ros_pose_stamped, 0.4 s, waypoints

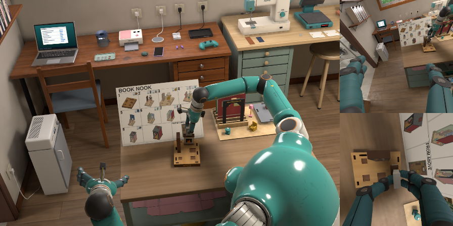R 534 -278 983, 30 -2 -95, 52 -84 18, 9, tips 0 -12 145, 12 13 146, -12 13 146. L 463 361 1271, 62 -66 -43, -78 -56 -26, 126, tips 0 75 145, 12 -74 147, -12 -74 147. Base. Camera -247 941 2152, 47 -65 -59, -83 -55 -7
right_pose: {position: {x: 0.5340, y: -0.2777, z: 0.9829}, orientation: {x: 0.947, y: 0.281, z: 0.144, w: 0.052}}
right_gripper: {position: 0.0087}
right_thumb: {thumb_x: 0.0000, thumb_y: -0.0124, thumb_z: 0.1447}
right_index: {index_x: 0.0115, index_y: 0.0134, index_z: 0.1460}
right_middle: {middle_x: -0.0115, middle_y: 0.0134, middle_z: 0.1460}
left_pose: {position: {x: 0.4635, y: 0.3607, z: 1.2708}, orientation: {x: 0.717, y: -0.446, z: 0.518, w: 0.139}}
left_gripper: {position: 0.1261}
left_thumb: {thumb_x: 0.0000, thumb_y: 0.0752, thumb_z: 0.1454}
left_index: {index_x: 0.0115, index_y: -0.0741, index_z: 0.1465}
left_middle: {middle_x: -0.0115, middle_y: -0.0741, middle_z: 0.1465}
base: {forward: 0.0000, left: 0.0000, turn_left: 0.000}

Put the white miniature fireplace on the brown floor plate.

right_pose: {position: {x: 0.5341, y: -0.2774, z: 0.9735}, orientation: {x: 0.949, y: 0.278, z: 0.140, w: 0.050}}
right_gripper: {position: 0.0000}
right_thumb: {thumb_x: 0.0000, thumb_y: 0.0015, thumb_z: 0.1387}
right_index: {index_x: 0.0115, index_y: 0.0028, index_z: 0.1418}
right_middle: {middle_x: -0.0115, middle_y: 0.0028, middle_z: 0.1418}
left_pose: {position: {x: 0.4636, y: 0.3604, z: 1.2708}, orientation: {x: 0.717, y: -0.446, z: 0.518, w: 0.139}}
